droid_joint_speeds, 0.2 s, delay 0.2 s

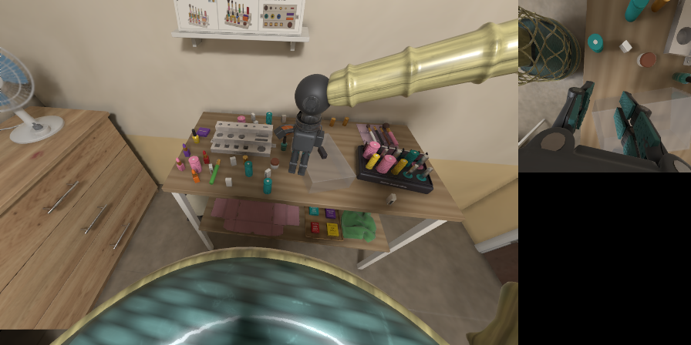R joints 128 32 59 126 -68 -66 -3, 552 -40 134, 1 -1 -100, 99 -11 1, 46. Torso joints 518. Camera 126 13 582, 63 11 -77, 18 -98 0

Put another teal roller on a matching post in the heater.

[-0.08, -0.35, 0.08, -0.04, -0.02, 0.14, 0.30, 0.59, 0.006]
